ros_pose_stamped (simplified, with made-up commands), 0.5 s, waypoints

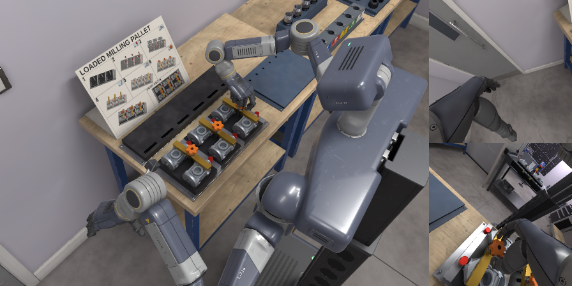R 443 -241 103, 0 0 -100, -100 -6 0, 43, tips 15 18 124, 24 75 125, 7 76 125, -10 41 66, -21 39 60. L 403 439 271, -13 7 -99, -93 -35 10, 96, tips 15 12 123, 21 -106 124, 4 -106 125, -13 -107 122, -28 -104 102. Base. Camera -4 662 1215, 31 -50 -81, -83 -56 3
right_pose: {position: {x: 0.4428, y: -0.2406, z: 0.1026}, orientation: {x: -0.726, y: 0.687, z: 0.000, w: 0.000}}
right_gripper: {position: 0.0427}
right_thumb: {thumb_x: 0.0146, thumb_y: 0.0178, thumb_z: 0.1244}
right_index: {index_x: 0.0236, index_y: 0.0754, index_z: 0.1250}
right_middle: {middle_x: 0.0065, middle_y: 0.0756, middle_z: 0.1250}
right_ring: {ring_x: -0.0100, ring_y: 0.0406, ring_z: 0.0657}
right_little: {little_x: -0.0215, little_y: 0.0390, little_z: 0.0596}
left_pose: {position: {x: 0.4028, y: 0.4388, z: 0.2713}, orientation: {x: 0.817, y: -0.571, z: -0.074, w: 0.011}}
left_gripper: {position: 0.0960}
left_thumb: {thumb_x: 0.0151, thumb_y: 0.0120, thumb_z: 0.1231}
left_index: {index_x: 0.0211, index_y: -0.1057, index_z: 0.1242}
left_middle: {middle_x: 0.0040, middle_y: -0.1062, middle_z: 0.1253}
left_ring: {ring_x: -0.0125, ring_y: -0.1069, ring_z: 0.1215}
left_little: {little_x: -0.0281, little_y: -0.1044, little_z: 0.1022}
base: {forward: 0.0000, left: 0.0000, turn_left: 0.000}

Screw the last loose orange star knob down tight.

right_pose: {position: {x: 0.4430, y: -0.2404, z: 0.1025}, orientation: {x: -0.727, y: 0.687, z: 0.000, w: 0.000}}
right_gripper: {position: 0.0296}
right_thumb: {thumb_x: 0.0148, thumb_y: 0.0215, thumb_z: 0.1245}
right_index: {index_x: 0.0236, index_y: 0.0681, index_z: 0.1250}
right_middle: {middle_x: 0.0065, middle_y: 0.0671, middle_z: 0.1250}
right_ring: {ring_x: -0.0100, ring_y: 0.0406, ring_z: 0.0658}
right_little: {little_x: -0.0214, little_y: 0.0392, little_z: 0.0597}
left_pose: {position: {x: 0.4029, y: 0.4388, z: 0.2714}, orientation: {x: 0.817, y: -0.571, z: -0.075, w: 0.011}}
base: {forward: 0.0001, left: 0.0001, turn_left: 0.000}
